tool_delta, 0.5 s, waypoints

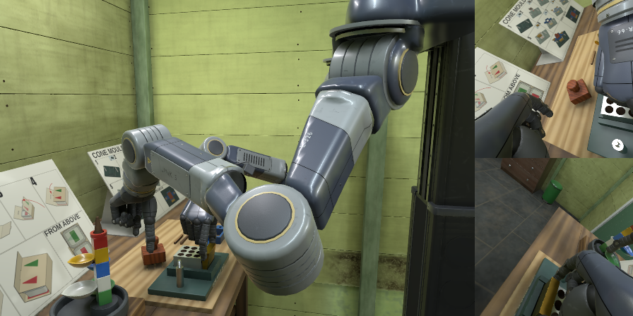R -71 345 743, 3 100 0, -21 1 -98, 33, tips 15 14 124, 14 77 125, 6 45 63, -10 43 56, -22 42 51. L -200 286 672, 0 100 0, 54 0 -84, 56, tips 15 2 124, 15 -95 125, 6 -44 74, -10 -41 66, -21 -39 60. Base. Camera 427, 0 18 98, 100 1 0

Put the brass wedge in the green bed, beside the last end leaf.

R498500509500500500485t504544486i507457484m500499501r500500500l500500500 L500500501500500500501t501501500i500499500m500500500r500500500l500500500 B500500500
